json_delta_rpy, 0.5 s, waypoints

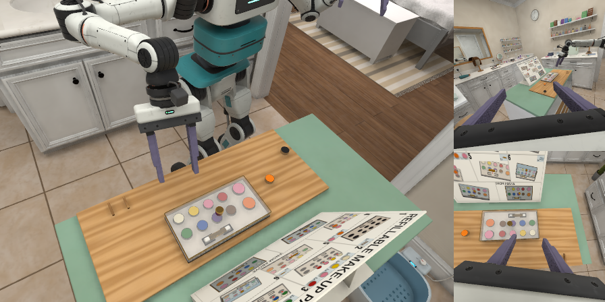R 449 -561 166, 40 -16 -90, -37 -93 0, 70. L 393 249 338, 49 -85 -19, -87 -49 -2, 128. Base. Camera 765 -779 706, -41 50 -76, 68 72 10

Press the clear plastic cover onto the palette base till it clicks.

{"right": {"position": {"x": -22.6, "y": -13.3, "z": 5.7}, "rotation": {"roll": 0.1, "pitch": 0.2, "yaw": -5.8}}, "left": {"position": {"x": 0.2, "y": 0.0, "z": -0.1}}}
